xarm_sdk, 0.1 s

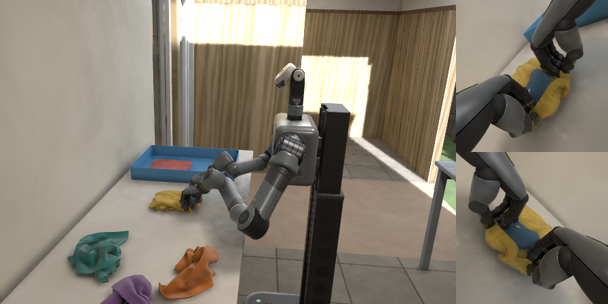R 471 -107 820, 14 3 -99, 96 23 15, 0, tips 17 46 119, 25 59 124, 6 51 120, -13 54 121. L 478 7 820, 13 -6 -99, -87 47 -14, 0, tips 18 -45 120, 25 -60 124, 6 -58 123, -13 -55 121. Base. Camera 187 1628 1605, 8 -95 -30, -100 -9 3
right.set_servo_cartesian([471.4, -106.9, 820.1, 171.6, 0.1, 103.6])
right.set_gripper_position(0)
right.move_thumb(17.0, 46.4, 119.3)
right.move_index(24.6, 59.5, 124.1)
right.move_middle(5.6, 50.6, 120.5)
right.move_ring(-13.2, 53.7, 121.1)
left.set_servo_cartesian([477.5, 7.0, 819.6, -171.9, 0.2, -118.1])
left.set_gripper_position(0)
left.move_thumb(17.9, -44.6, 120.1)
left.move_index(24.7, -60.1, 124.4)
left.move_middle(5.6, -58.4, 123.1)
left.move_ring(-13.3, -55.1, 121.0)
base.move(0.0, 0.0, 0.0)

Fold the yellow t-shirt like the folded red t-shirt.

right.set_servo_cartesian([472.7, -107.6, 814.8, 172.1, 0.2, 103.5])
right.move_thumb(21.0, 67.5, 108.3)
right.move_index(22.6, 39.4, 116.1)
right.move_middle(5.6, 48.5, 119.6)
right.move_ring(-13.1, 52.3, 121.1)
left.set_servo_cartesian([478.8, 7.5, 815.1, -172.3, 0.1, -118.0])
left.move_thumb(20.9, -66.8, 108.4)
left.move_index(23.2, -40.8, 116.6)
left.move_middle(5.6, -49.6, 120.3)
left.move_ring(-13.3, -53.9, 121.0)
